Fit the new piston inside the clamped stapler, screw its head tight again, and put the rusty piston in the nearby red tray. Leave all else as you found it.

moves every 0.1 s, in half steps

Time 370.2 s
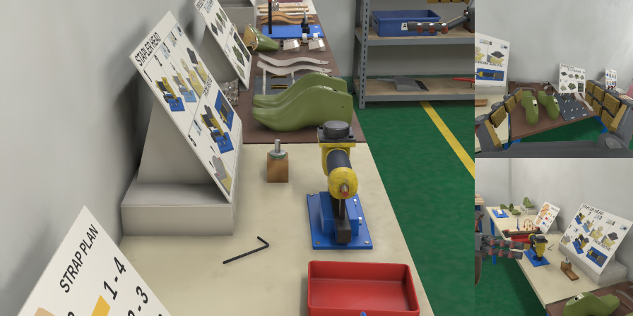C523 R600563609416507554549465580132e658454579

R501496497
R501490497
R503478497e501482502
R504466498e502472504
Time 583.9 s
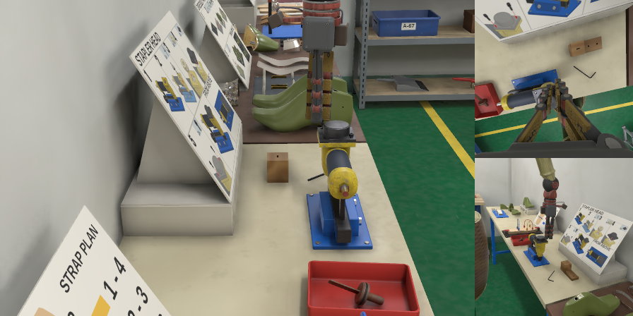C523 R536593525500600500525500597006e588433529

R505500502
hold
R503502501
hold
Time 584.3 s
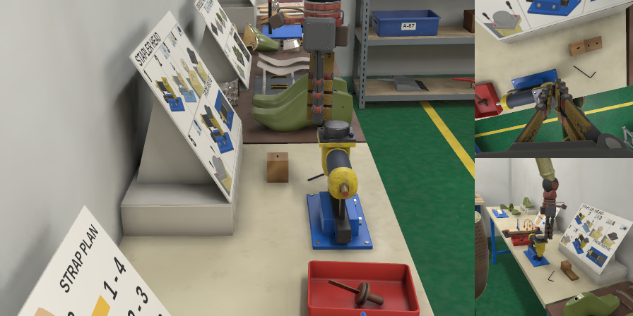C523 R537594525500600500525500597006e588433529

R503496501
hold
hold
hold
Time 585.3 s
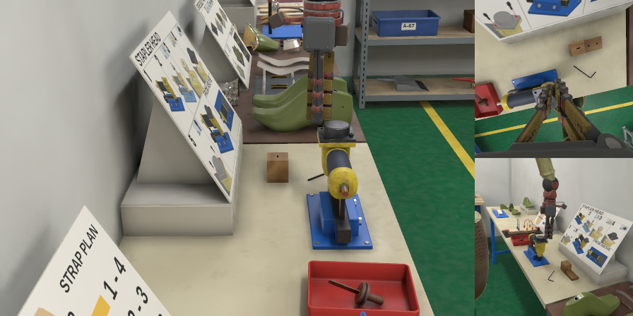C523 R536593525500600500525500597006e588433528

R498496501
hold
R501500502
R503502501
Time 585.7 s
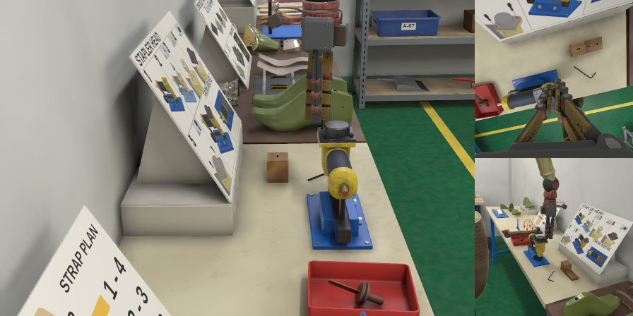C523 R536594525500600500525500597006e588433528

R503502501
R503502501
R503496501
hold
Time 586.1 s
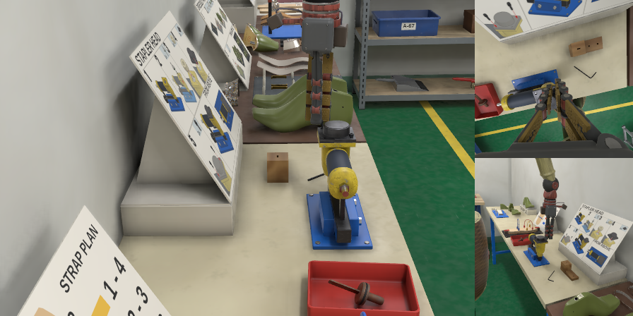C523 R536594525500600500525500597006e588433528

hold
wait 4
R502496504
R502494504
R504494505
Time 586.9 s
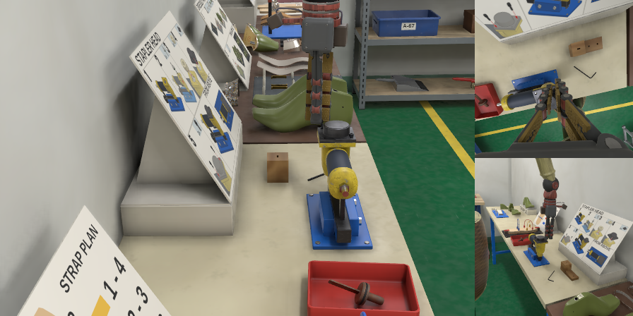C523 R536593525500600500525500597006e588433528

R504494505
R504498505
R502500504
R503502501
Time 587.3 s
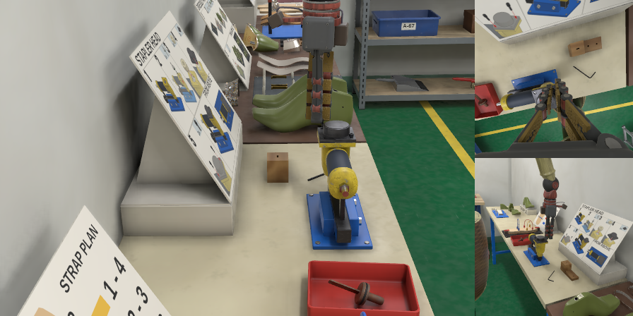C523 R536593526500600500525500597006e588433529

R503502501
R503502501
R503496501
hold
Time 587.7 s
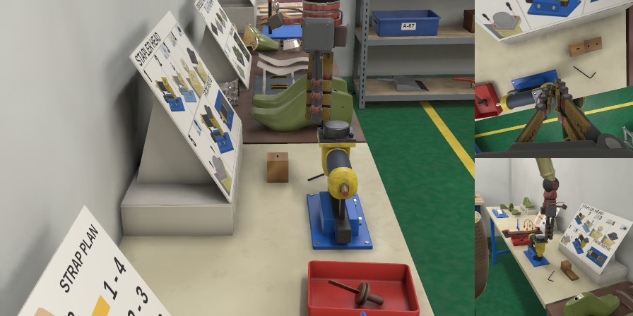C523 R536594526500600500525500597006e588433529

hold
hold
hold
hold
R503488512
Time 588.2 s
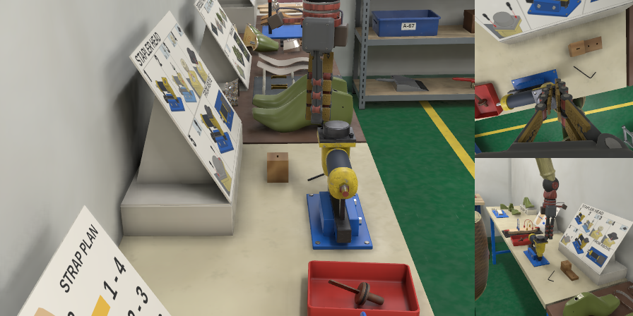C523 R536594526500600500525500597006e588433529

R504482523
R506482543
R509492559
R508496567
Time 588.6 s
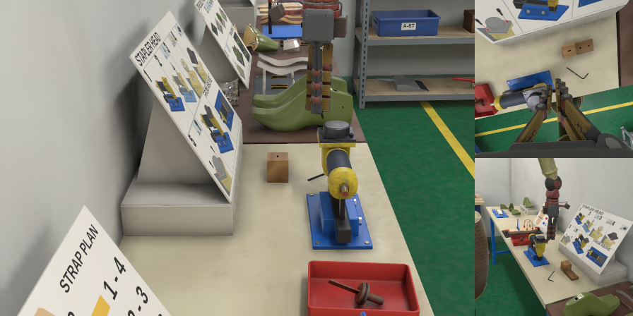C523 R537591534500600500525500597006e590431533

R507498558
R505498535
R504498514
hold
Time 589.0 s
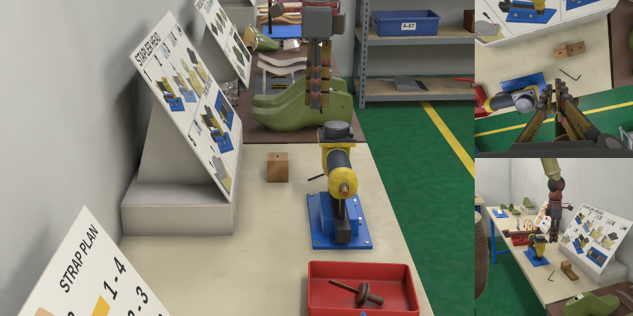C523 R537592540500600500525500597006e590431537

hold
hold
hold
hold
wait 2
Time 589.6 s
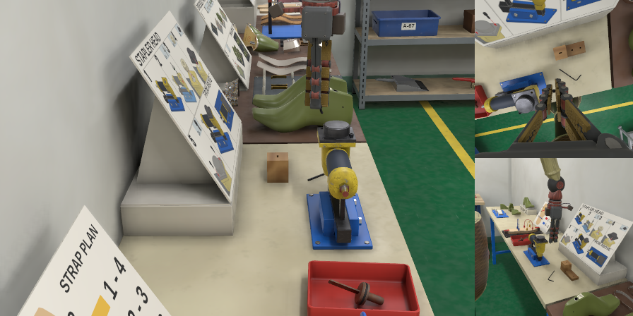C523 R537591540500600500525500597006e590431537

R503496501
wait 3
R510496482
R514496463
R516496449
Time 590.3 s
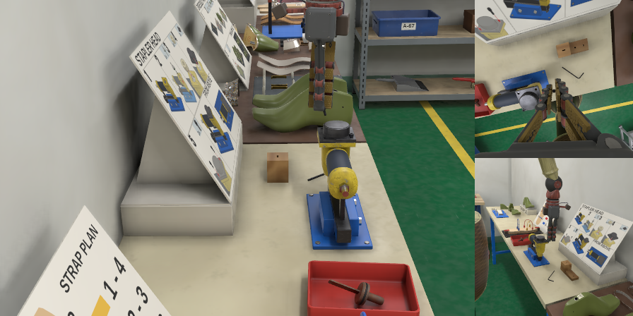C523 R539591536500600500525500597006e591431535

R515494447500498500500
R514496450
R513496457
R508498474
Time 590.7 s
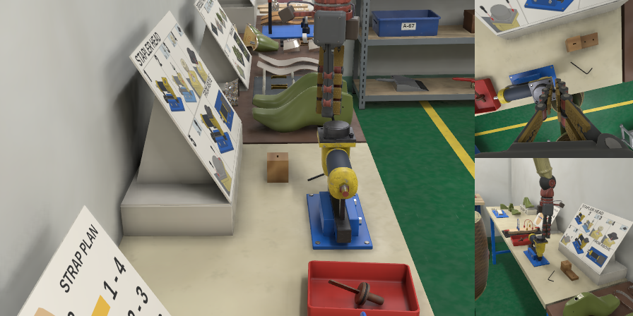C523 R541591526500600501525499597006e592430529

hold
hold
hold
R503496503
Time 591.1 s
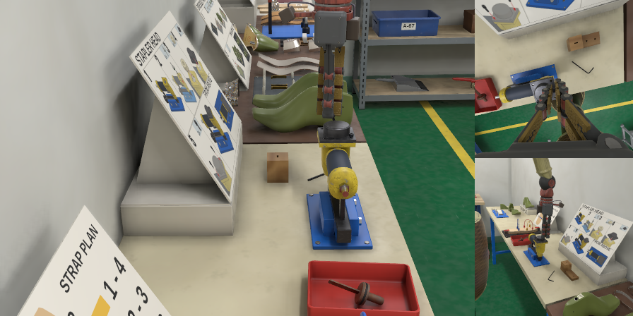C523 R541591526500600500525500597006e592430529

hold
hold
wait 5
R501498502
hold
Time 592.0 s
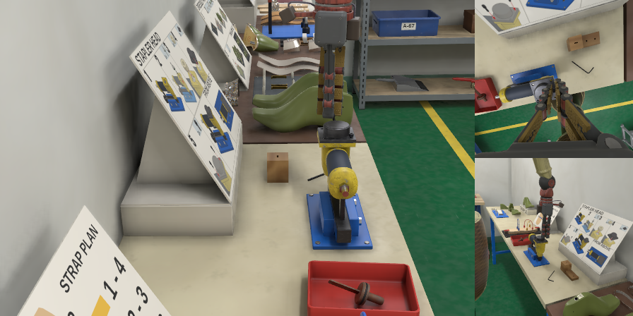C523 R541591526500600500525500597006e592430529

hold
hold
R490498502
R478498501
R473502499
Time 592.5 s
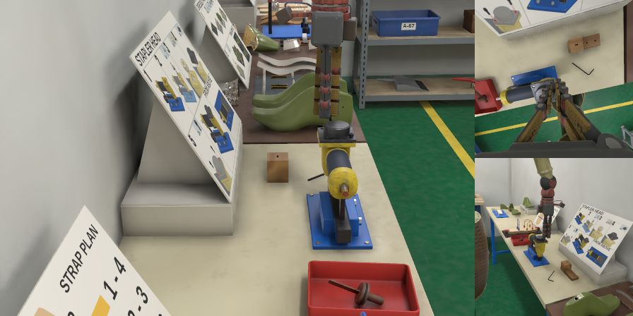C523 R539591526500600500525500597006e591431529

R479506498
hold
R499498503
hold
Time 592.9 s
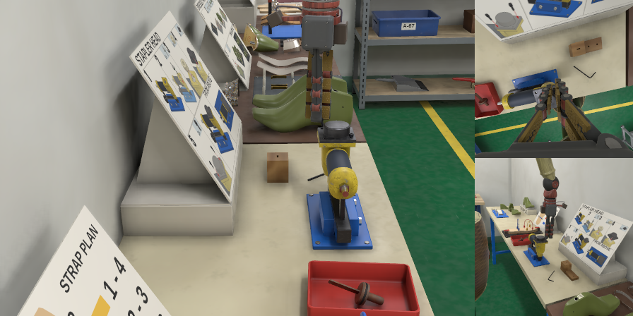C523 R536592525500600500525500597006e589432528

hold
hold
R500500500
R500502500
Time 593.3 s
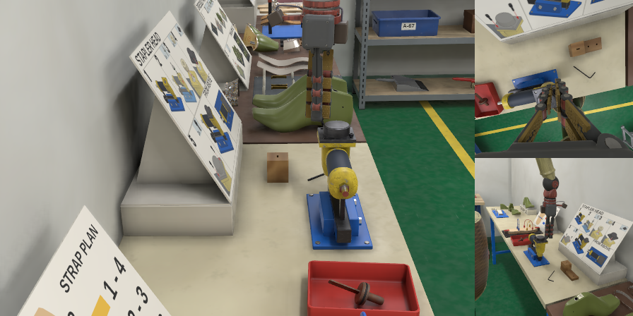C523 R536592525500600500525500597006e589433528

R502504499
R503504501
R503506503
R503506503
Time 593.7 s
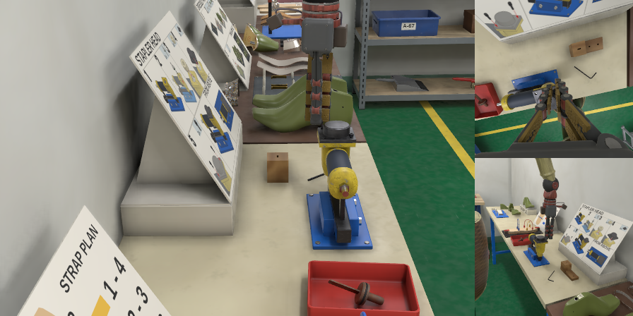C523 R536594525500600500525500597006e588433528

R503496501
hold
hold
R503498503
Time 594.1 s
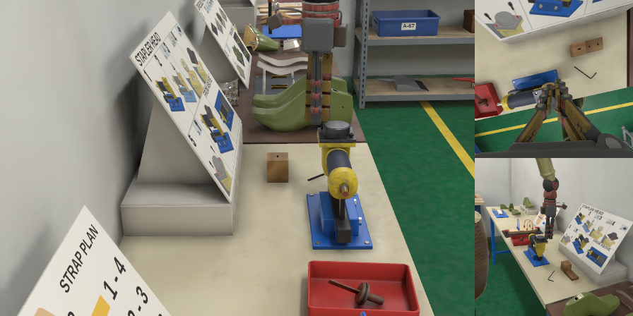C523 R536594525500600500525500597006e588433528

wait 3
R503496503
R503494503
R502494504
hold
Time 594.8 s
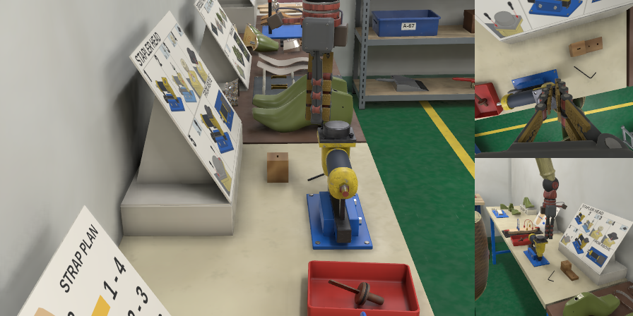C523 R536593525500600500525500597006e588433528

R501498502
R501500502
R501502502
R503502501
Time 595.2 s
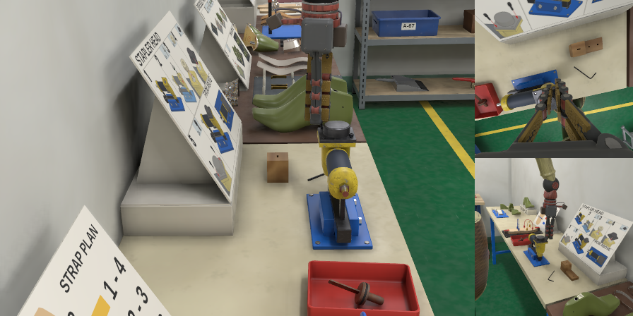C523 R536594525500600500525500597006e588434528

R503502501
R503502501
hold
hold
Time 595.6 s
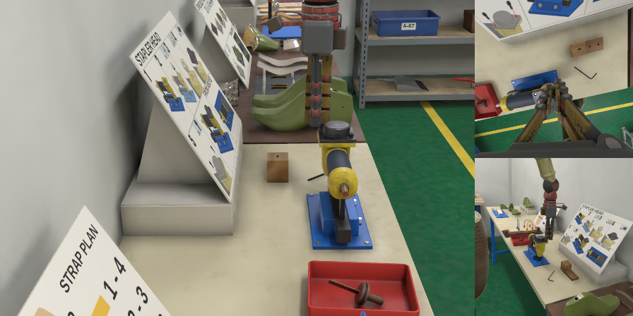C523 R536595525500600500525500597006e587434528

hold
R503498503500500500510
R503498503500500500506
hold
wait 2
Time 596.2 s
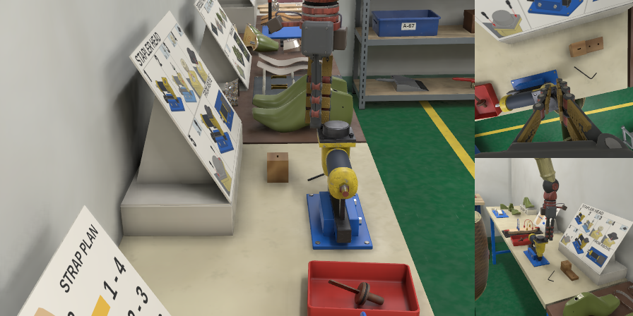C523 R536595525500600501525499597012e587434528

hold
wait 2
R503470501
R503448503500504500500
R505444511498518501500
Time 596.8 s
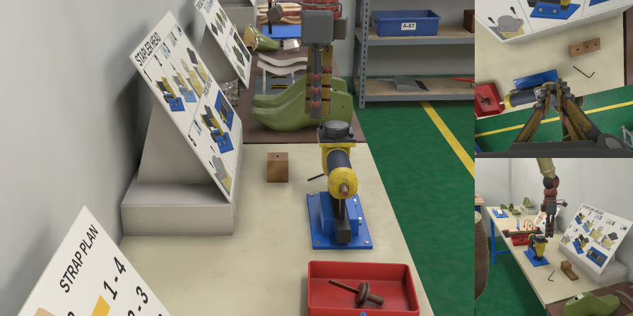C523 R536589525500600501526499596012e590431528

R513466523500536500500
R516484541500564500500
R520496553497586499500
R524500562497600499500
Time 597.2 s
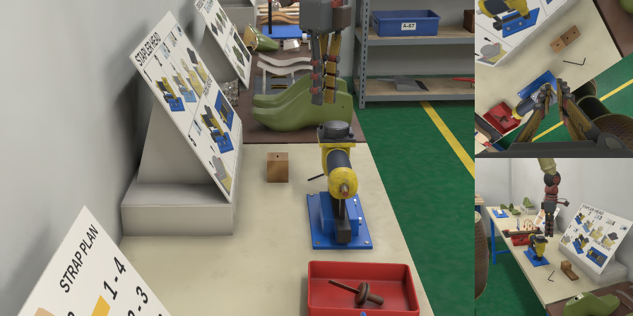C523 R539587533500600500567500574012e593428532

R526500563498604501500
R528498562500606500500
R527500560500606500500
R527506560500604500500
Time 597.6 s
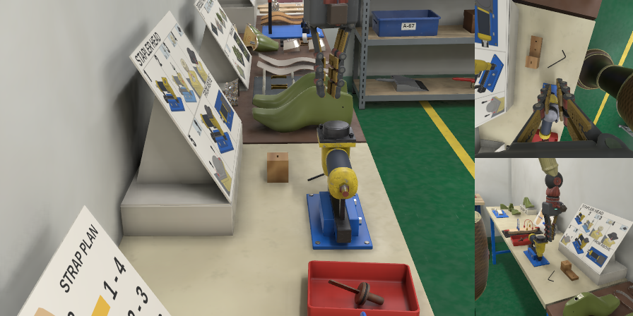C523 R544587545500600500599500510013e595427539

R527518558500602500500
R524540553500592500500
R518564545500582500500
R517592536500576500500
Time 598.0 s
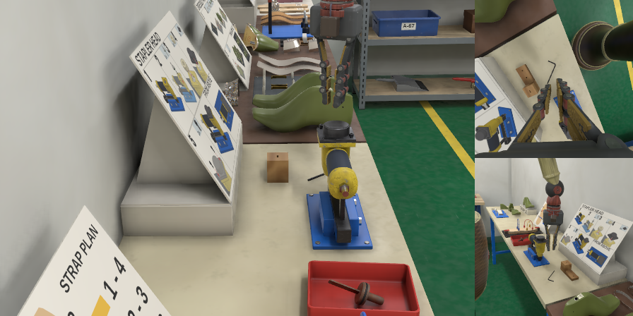C523 R548597555500600500587500450012e593432546

R514610531500570500500
R513612525501558502500
R511604519501542502500
R509586509501524502500
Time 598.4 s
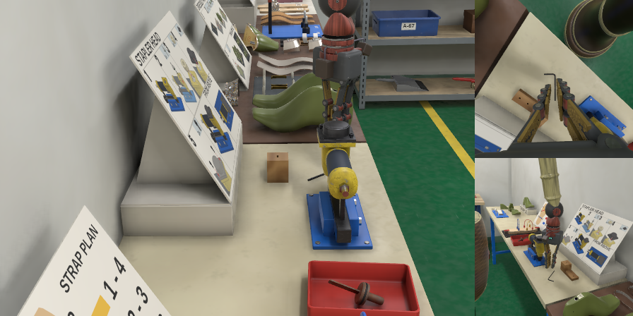C523 R550619560501600500563499422012e581448552

R504568505501510502500
R503536501501504502500
R502512499
hold
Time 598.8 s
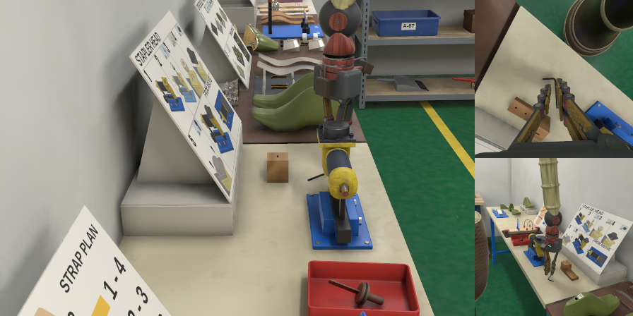C523 R550626560500600500560500420012e577456553

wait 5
R502496499
hold
hold
hold
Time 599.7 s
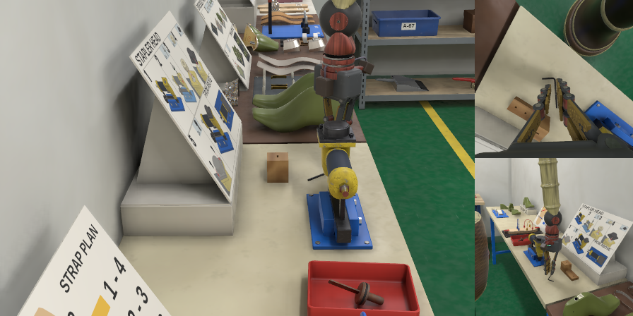C523 R550626560500600500561500420013e577456553

R501510497500496500500
R502522495500494500500
R504528494
R503524497498498501500
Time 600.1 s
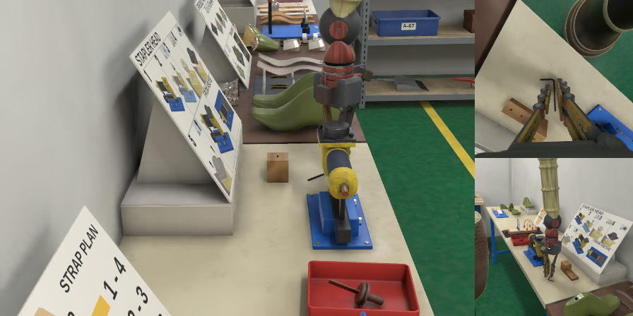C523 R550630559500600500563500422012e575459553

R502514499
hold
hold
hold
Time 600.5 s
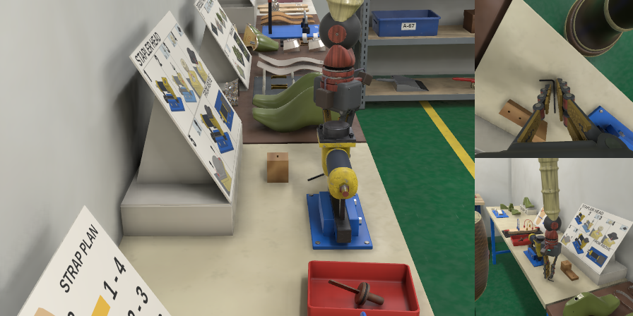C523 R550632559500600499563500422012e574461553

hold
R502498499
R502502499
R504506500
R504508500
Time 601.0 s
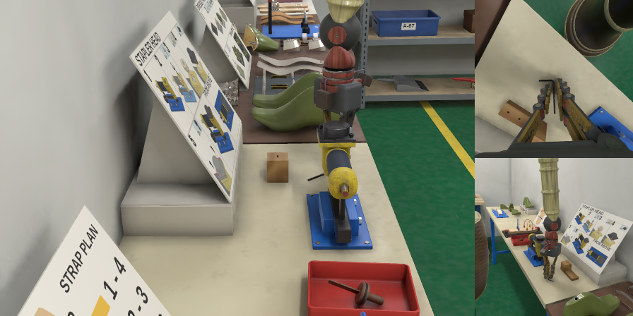C523 R550633559500600499563500422013e574462554

R503508501
R500508500
R502496499
hold
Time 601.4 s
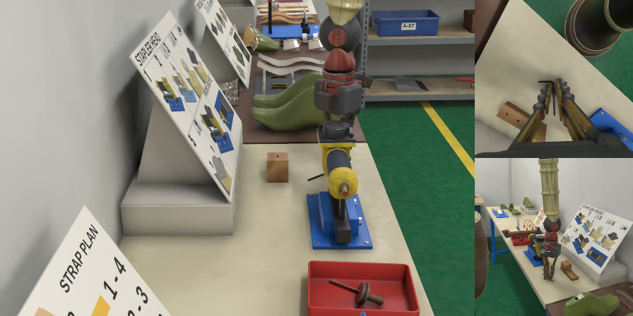C523 R550633558501600500563499422012e574463554

hold
R503498501
hold
hold
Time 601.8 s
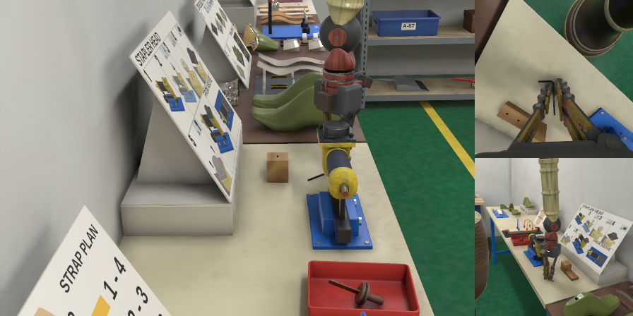C523 R550633559500600499563500422012e574463554

R502500499500500500488
hold
R500500500
hold
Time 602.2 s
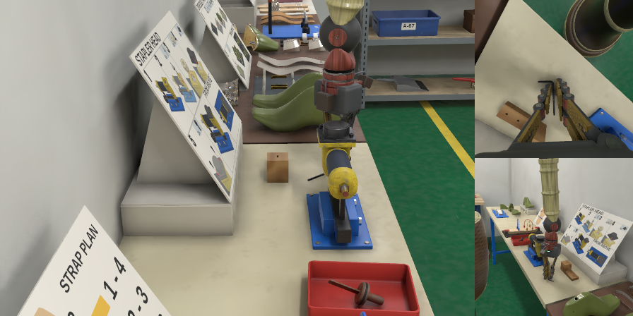C523 R550634558501600499563499422009e574463553

R501500502
hold
hold
hold
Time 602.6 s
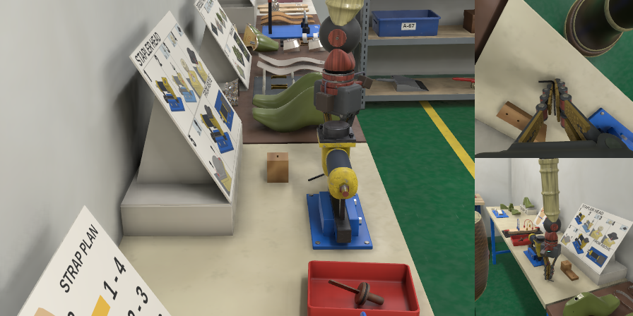C523 R550634559500600500563499422004e574463554

hold
R502472499
R502444499501498502500
R499414498501494502500
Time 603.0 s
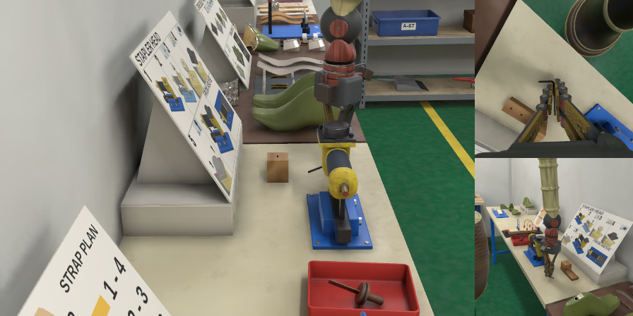C523 R550627558499600500564500423004e576458553

R503404497500486500500
R499390492500468500500
R498380486501450497500
R495376480501440497500
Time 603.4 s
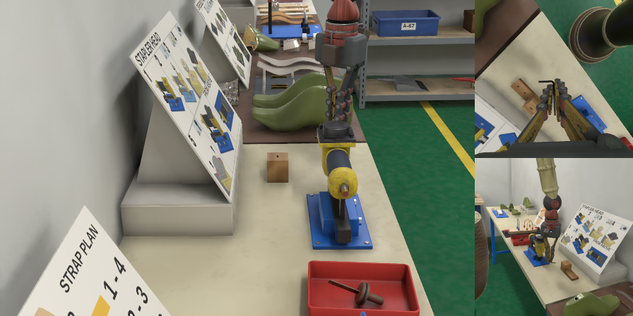C523 R550606556499600500580501441004e586441549

R495380474501436497500
R493402455500440500500
R487428433500448500500
R484464406499456498500
